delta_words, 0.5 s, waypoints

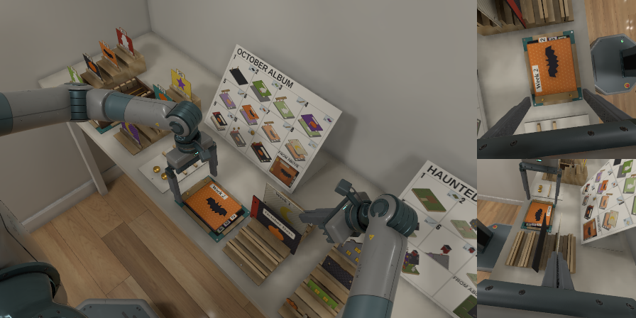R 212 785 450, -43 79 43, 71 0 71, 2. L -83 877 603, 8 99 -7, -71 0 -71, 128. Base. Camera 922, 4 78 63, 100 -5 0

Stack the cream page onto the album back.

R left 65 up 116 away 56 tipnear 8 cw 6 tipleft 10 close 2 L left 10 up 113 away 20 tipnear 3 cw 15 tipright 23 B500500500
